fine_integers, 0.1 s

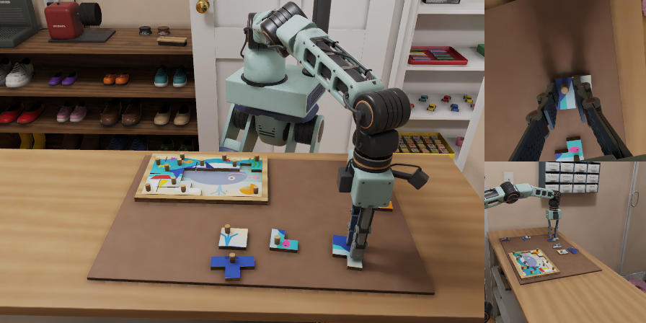R 569 433 43, 0 0 -100, 92 40 0, 24. Base. Camera 1217 507 618, -76 -37 -54, -44 90 0
56941,43272,4327,17170,26287,19,2448,0,0,0

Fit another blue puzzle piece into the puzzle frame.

56935,43275,4334,17170,26288,19,47,-1,1,0
